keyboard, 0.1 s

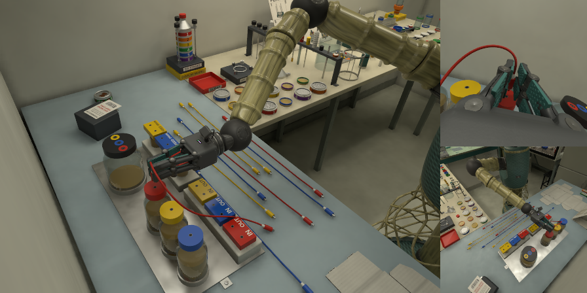R -143 528 573, -82 0 -57, -57 -1 82, 11. Camera 737, 1 63 78, 100 -1 0

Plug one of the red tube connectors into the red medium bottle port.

> f4 x11
